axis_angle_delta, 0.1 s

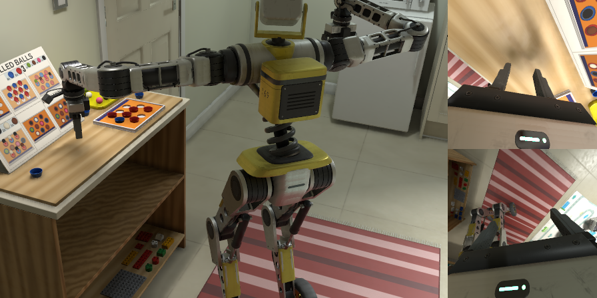R 279 -395 244, 0 0 -100, 0 -100 0, 110. L 264 595 78, 0 0 -100, 100 -5 0, 47. Base. Camera -1310 759 851, 80 -35 -48, -38 -92 4

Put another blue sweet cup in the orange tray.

right position: 0.0 0.0 0.0
left position: -3.3 3.8 0.0; rotation: 0.12 0.21 0.97 2.1
base: 0.0 0.0 0.0
